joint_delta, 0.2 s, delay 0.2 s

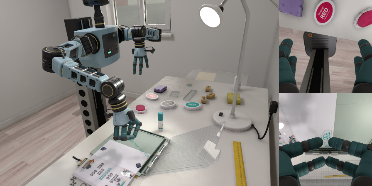R joints 106 85 -122 82 -89 58 99, 473 -571 68, 27 -6 -96, 20 98 -1, 7, tips 19 -11 110, 19 12 110, -19 7 107, -19 -7 107. L joints 86 5 -78 102 -91 102 7, 341 -69 194, 0 0 -100, 0 -100 0, 112, tips 19 66 131, 19 -66 131, -19 -66 131, -19 66 131. Torso joints 624. Camera 740 -1108 535, -34 84 -41, 94 35 -6

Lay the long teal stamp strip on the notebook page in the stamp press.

R455511480518493436511493t500503498i500496497m500500500r500500500
